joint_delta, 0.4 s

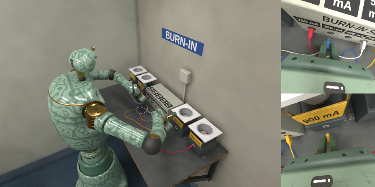R joints 87 62 -102 116 63 -68 -90, 526 -286 64, 54 1 -84, -1 -100 -2, 12. L joints 75 23 -87 105 67 -103 -64, 530 54 64, 55 1 -83, 0 -100 -1, 12. Torso joints 309. Base. Camera 2 -914 960, 35 73 -59, 88 -47 -5

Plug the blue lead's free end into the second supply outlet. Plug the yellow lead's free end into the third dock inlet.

R504479501465525504477488 L500497504478490528468488 B500500500
